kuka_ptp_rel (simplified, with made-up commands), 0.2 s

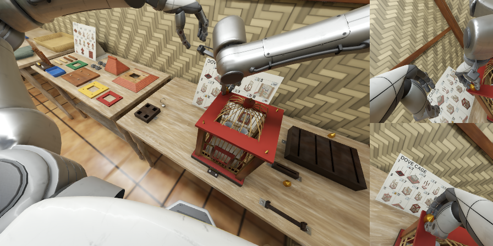R joints 111 39 -93 118 78 -91 129, 595 -5 277, 0 0 -100, 89 -46 0, 17, tips 16 35 134, 26 69 135, 7 67 135, -11 46 60. L joints 96 79 -70 118 98 -40 18, 634 149 431, 22 -26 -94, -60 72 -34, 42, tips 14 -22 134, 25 -80 135, 7 -80 135, -11 -80 131. Torso joints 669. Base. Camera 129 25 583, 61 20 -77, 31 -95 0

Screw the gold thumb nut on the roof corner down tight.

R: PTP_REL {A1 -0.23, A2 0.45, A3 -0.07, A4 0.47, A5 -0.97, A6 0.62, A7 -0.98}
R: GRIP(17.4)
R: SET_thumb({thumb_x -0.5, thumb_y -11.1, thumb_z 3.0})
R: SET_index({index_x 1.0, index_y 6.7, index_z 1.7})
R: SET_middle({middle_x 0.0, middle_y 5.6, middle_z 1.7})
